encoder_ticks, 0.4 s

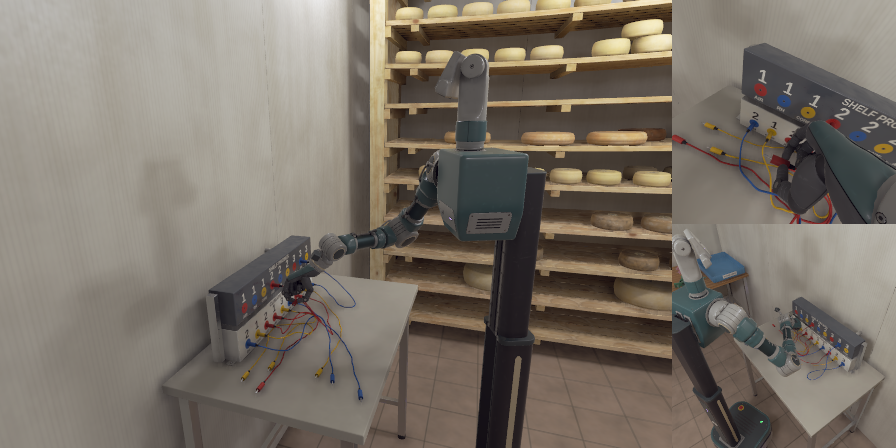R joints 17 39 -37 106 15 -62 69, 539 -143 142, 11 29 -95, 95 -32 1, 1, tips 18 35 106, 19 57 108, 7 45 63, -10 43 56, -22 42 51. Torso joints 867. Base. Camera 411 1027 733, -1 -96 -27, -100 1 -2
2244,2490,1624,3256,2223,1342,2830,1,18,35,106,19,57,108,7,45,63,-10,43,56,-22,42,51,867,0,0,2048

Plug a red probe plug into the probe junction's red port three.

2180,2498,1698,3326,2148,1240,3004,1,19,43,102,20,50,104,7,45,63,-10,44,55,-21,42,51,866,0,0,2048
